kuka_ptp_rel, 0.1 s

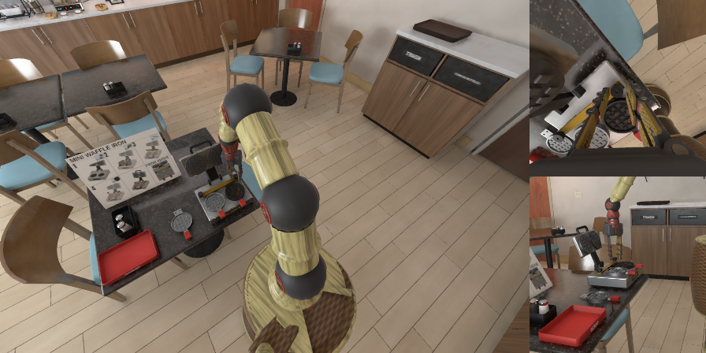R joints 20 26 33 85 0 35 -150, 587 -205 869, 0 0 -100, -78 -63 -1, 35. Torso joints 250. Camera 30 137 1732, 41 -42 -81, -71 -70 0

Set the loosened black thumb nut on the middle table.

PTP_REL {A1 -0.10, A2 0.06, A3 -0.01, A4 -0.02, A5 -0.25, A6 -0.02, A7 11.53}
